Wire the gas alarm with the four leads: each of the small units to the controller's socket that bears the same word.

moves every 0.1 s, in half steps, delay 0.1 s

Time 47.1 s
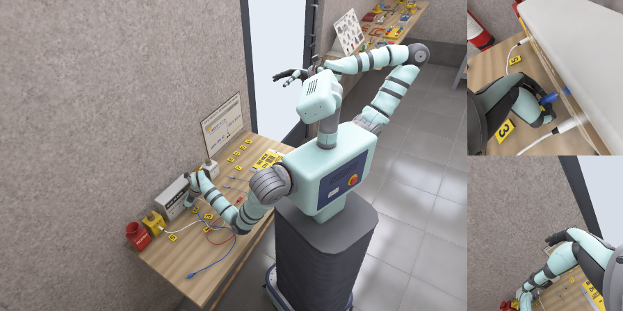C543 R534646514408523468471516594081t513490603i518589604m503590605e654630505 L416785480488588546552466579005t515474590i515451592m505462554e484757426

Lt501494498i501506497m500500499
hold
Lt502491497i502508496
L499496503503498501500t503485493i503514491
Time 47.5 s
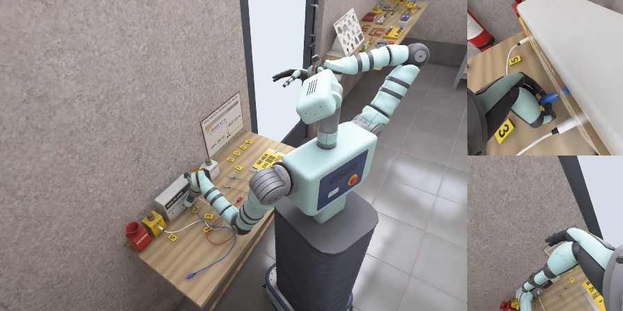C543 R534646514408523468471516594081t513490603i518589604m503590605e654630505 L416786480488588546552466579004t514474590i515451592m505462553e484757426

L499496504503498503500t504480489i504518487
L498496507504498505500
L494496508504498507500i504519487
L493496511504498505500
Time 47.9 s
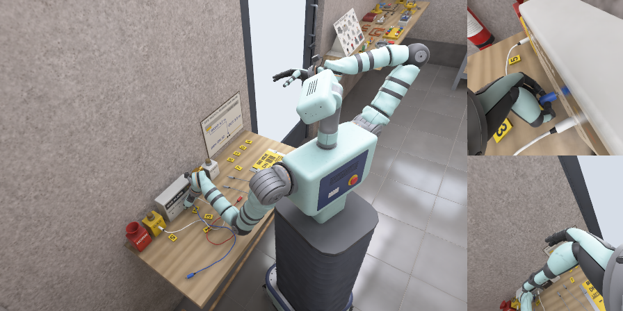C543 R534646514408523468471516594081t513490603i518589604m503590605e654630505 L416785481484586548551466579002t514472589i515452591m505462553e484757425

L492496513503498503500m500500499
L490496514
L488496514501500502500
L488496514
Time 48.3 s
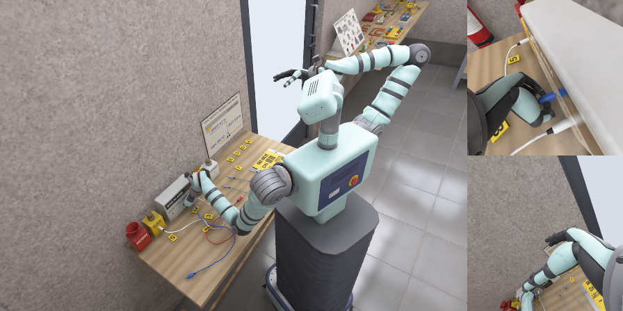C543 R535646513408523468471516594081t513490603i518589604m503590605e654630505 L415785482481585549551466579002t513471589i515451591m506462553e483757425

hold
hold
hold
hold
